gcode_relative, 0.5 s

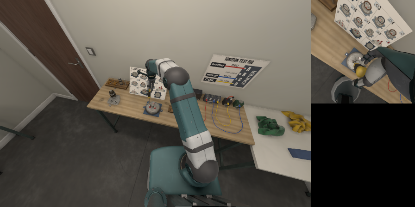R 606 239 278, -58 18 -80, 76 -23 -60, 67, tips 15 6 124, 24 88 125, 6 87 125. Base. Head 1 54. Camera 13 174 925, 59 1 -81, 2 -100 0

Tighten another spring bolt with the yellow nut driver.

G91 G1 X-1.5 Y3.6 Z0.1 A0.1 B-0.1 C59.2 S66.7
